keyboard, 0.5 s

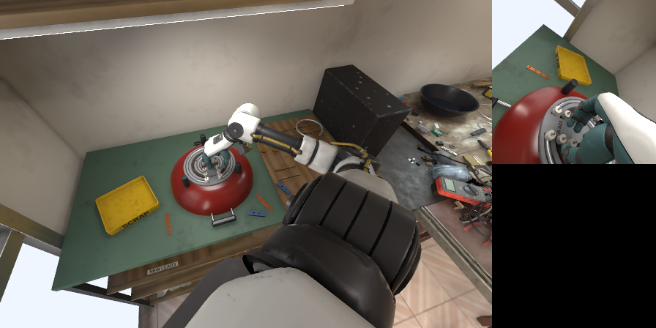R -102 579 461, 0 100 0, -99 0 -10, 24, tips 15 27 124, 23 67 125, 6 66 126, -10 40 66, -21 39 60. Base. Head -51 51. Camera 732, 0 78 63, 100 0 0

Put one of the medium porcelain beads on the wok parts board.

> d1 x1
